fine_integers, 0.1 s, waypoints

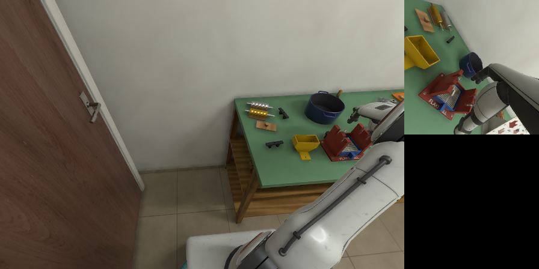R 514 -602 159, 3 -38 -92, 100 3 2, 136, tips 22 -15 175, 34 147 178, 9 147 178, -14 57 93, -30 56 84. Base. Head -5 48. Camera 20 147 767, 67 -6 -74, -9 -100 0
51376,-60177,15946,19715,20189,-3753,13630,2177,-1538,17532,3355,14686,17765,862,14696,17751,-1425,5724,9337,-3005,5555,8448,0,0,0,-871,8381

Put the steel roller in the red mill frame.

51961,-59224,15946,19738,20161,-3680,11761,2164,-130,17645,3351,13522,17800,862,13428,17766,-1434,5714,9344,-2953,5563,8446,30,-2,6,-939,8373
